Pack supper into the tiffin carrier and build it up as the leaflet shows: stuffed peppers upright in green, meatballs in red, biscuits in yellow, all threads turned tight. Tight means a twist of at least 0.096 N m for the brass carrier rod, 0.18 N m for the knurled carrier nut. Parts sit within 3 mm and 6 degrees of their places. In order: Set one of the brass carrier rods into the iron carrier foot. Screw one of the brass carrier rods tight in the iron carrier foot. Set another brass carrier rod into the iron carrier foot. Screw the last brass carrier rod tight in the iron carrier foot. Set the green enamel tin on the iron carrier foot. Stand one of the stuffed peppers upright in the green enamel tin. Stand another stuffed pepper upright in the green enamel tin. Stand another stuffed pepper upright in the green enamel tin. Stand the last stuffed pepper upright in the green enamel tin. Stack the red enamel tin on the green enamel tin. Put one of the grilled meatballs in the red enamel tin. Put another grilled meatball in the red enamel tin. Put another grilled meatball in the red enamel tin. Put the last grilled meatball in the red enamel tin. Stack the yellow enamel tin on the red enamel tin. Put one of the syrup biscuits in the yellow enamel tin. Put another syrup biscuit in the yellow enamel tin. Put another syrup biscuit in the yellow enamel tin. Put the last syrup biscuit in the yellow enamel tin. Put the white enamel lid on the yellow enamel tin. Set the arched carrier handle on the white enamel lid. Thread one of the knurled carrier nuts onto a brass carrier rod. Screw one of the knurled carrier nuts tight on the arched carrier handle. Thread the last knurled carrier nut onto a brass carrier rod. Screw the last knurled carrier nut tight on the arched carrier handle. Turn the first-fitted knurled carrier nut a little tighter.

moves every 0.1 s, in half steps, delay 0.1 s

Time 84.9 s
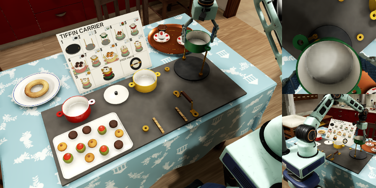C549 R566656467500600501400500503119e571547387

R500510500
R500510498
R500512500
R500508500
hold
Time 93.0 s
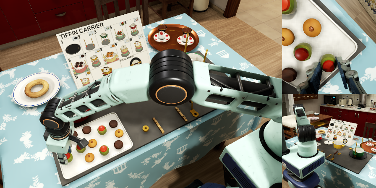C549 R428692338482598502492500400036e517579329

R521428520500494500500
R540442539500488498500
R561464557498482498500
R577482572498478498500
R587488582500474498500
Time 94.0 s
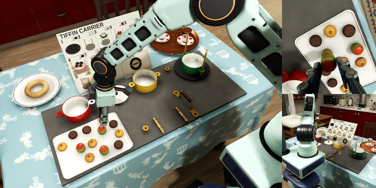C549 R464674371483598496528501404036e539548353

R592492587498472498500
R591494585500472498500
R590494587500474500500
R592492587500474500500
R591492585500474498500
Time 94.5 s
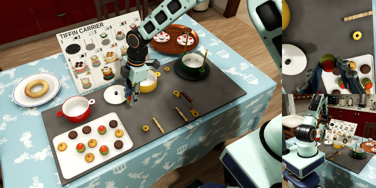C549 R490671394484598491552500414036e556542370

R589492585500474498500
R590492587500472498500
R590494587500472500500
R591494585500474498500
R591492585500474498500
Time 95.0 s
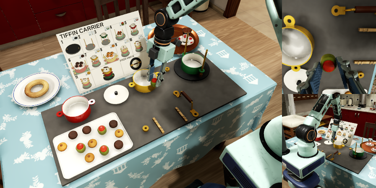C549 R516669417487598487572500431036e574541383

R590492587500474498500e547514533
R592494587500474500500e545518532
R591494585500474500500
R591492585500474500500
R589492585500474498500
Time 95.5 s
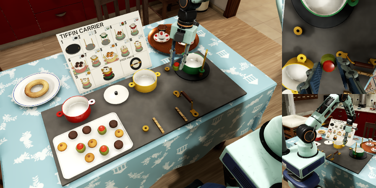C549 R542667441491598484587500451036e588546392

R585496582502474498500
R577502572502476498500
R557520555502482500500
R540540539500488500500
R519550520
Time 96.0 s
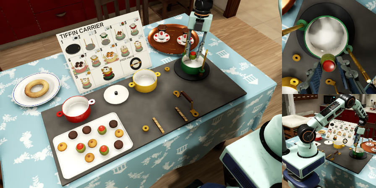C549 R561668458494598483595500470035e598556401

R507548507502498498500
R502528500
hold
hold
hold
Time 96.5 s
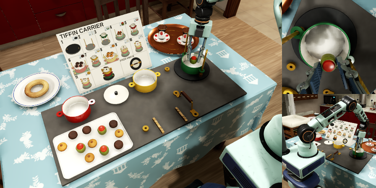C549 R564677461495598483596500472035e599562404

R498516500
R498534500
R498542500
R498542498
R499536496
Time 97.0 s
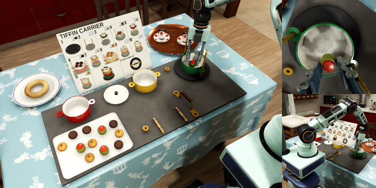C549 R564684461495598483596500472035e598565406

R499532496
R500516498
R500504500500500500510
R500500500500500500505
hold
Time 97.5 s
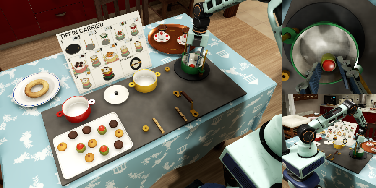C549 R564690460495598483596500472042e598568407

hold
hold
hold
R502478502
R500454502
R496432499500502500500
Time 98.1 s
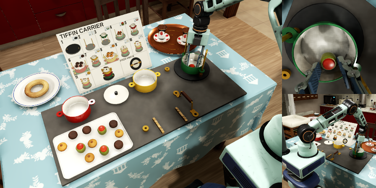C549 R564687460495598483596500472041e598568407

R489424492500506500508
R472434477500514500500
R452456459500520500500
R429478439498530500500
R414492424498538500500
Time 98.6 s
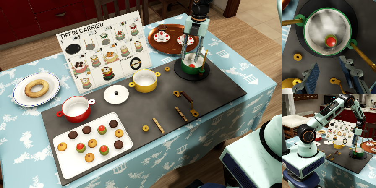C549 R555671454493599485592500460049e596555400

R405498416500540500500
R403500414500540502500
R403500414498542502500e444468458
R405500416498542500500
R401498414500542500500
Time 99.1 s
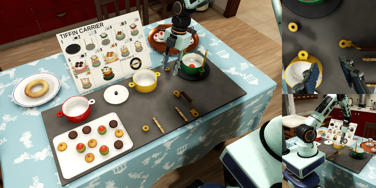C549 R532670434488598488572500431049e583545390

R403498414500540502500
R403498414500542502500
R403500416500542500500
R403500414500540500500
R403498414500542502500
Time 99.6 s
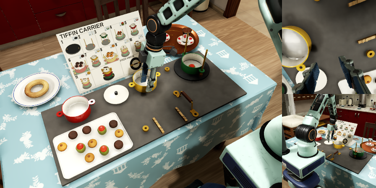C549 R501670408484599494536500407049e566540376

R405498414500542502500
R405498416500540502500
R402500412500542500500
R405500416500542500500
R411502419500538502500
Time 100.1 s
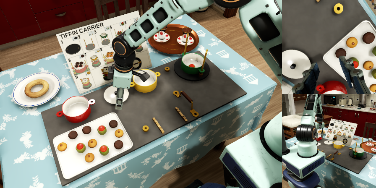C549 R477670387483599500500500400049e547541358

R417508427500536502500e446532428
R437528444500528502500
R458548462500518500500
R480556484
R493552495500502502500
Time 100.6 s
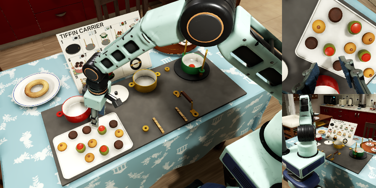C549 R457676370484599505471500404049e532551342

R500530500
hold
R502500500
hold
R500504500
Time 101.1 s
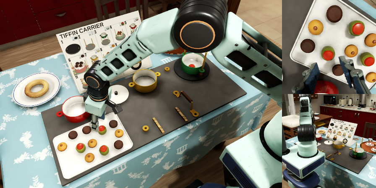C549 R456683369483598505471500404049e530555343

R502518498
R505538497
R504548499
R502542500
R502524500
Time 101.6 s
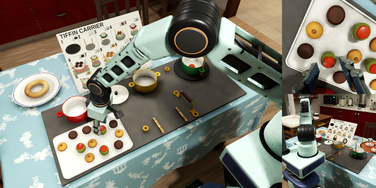C549 R457691369484599505471500404049e528559344

R500508500
R500500498
R500500498500500500484
hold
hold
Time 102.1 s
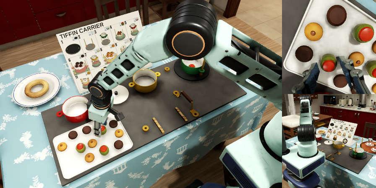C549 R457693369483598505471500404045e527561344

hold
hold
hold
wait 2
R500478500
R502454502
